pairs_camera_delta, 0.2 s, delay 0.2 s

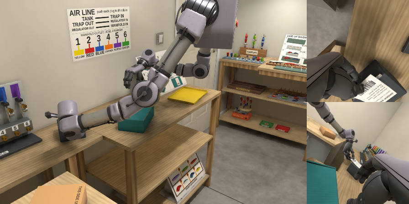R -119 -84 1434, -19 98 5, -64 -9 -76, 43, tips 15 18 125, 23 76 126, 5 76 125, -11 40 66, -27 37 59. L -370 116 1178, -22 -12 97, -11 -98 -15, 0, tips 15 -43 124, 21 -54 125, 5 -54 125, -11 -40 64, -27 -38 58. Base. Camera 638, 0 -93 -38

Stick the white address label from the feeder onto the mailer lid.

R: position x=+0 y=+0 z=-1 grip=+1 thumb thumb_x=+0 thumb_y=+0 thumb_z=+0 index index_x=+0 index_y=+0 index_z=+0 middle middle_x=+0 middle_y=+0 middle_z=+0 ring ring_x=+0 ring_y=+0 ring_z=+0 little little_x=+0 little_y=+0 little_z=+0 | L: position x=+8 y=-29 z=-32 rotation rx=-0.1 ry=+0.0 rz=-0.1 thumb thumb_x=+1 thumb_y=-14 thumb_z=-5 index index_x=-1 index_y=+8 index_z=-3 middle middle_x=+0 middle_y=+7 middle_z=-3 ring ring_x=+0 ring_y=+0 ring_z=-5 little little_x=+0 little_y=+0 little_z=-3 | base forward=+0 left=+0 turn_left=+0.0
